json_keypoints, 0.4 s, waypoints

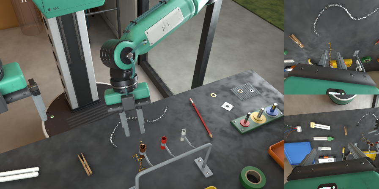R 651 -316 253, 0 0 -100, 0 100 0, 110. L 669 -57 90, 42 -5 -90, 36 92 12, 30. Camera 1039 -256 637, -61 37 -70, 51 86 0
{"right": {"points": [651.6, -316.2, 372.9, 651.3, -381.1, 252.8, 651.4, -251.1, 253.0]}, "left": {"points": [618.1, -51.0, 198.8, 678.0, -33.8, 93.3, 660.0, -79.8, 87.3]}}

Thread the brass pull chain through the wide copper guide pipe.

{"right": {"points": [652.2, -316.6, 372.5, 652.0, -381.6, 252.5, 652.2, -251.6, 252.5]}, "left": {"points": [605.1, 6.2, 281.3, 664.6, 23.5, 175.6, 646.6, -22.5, 169.7]}}
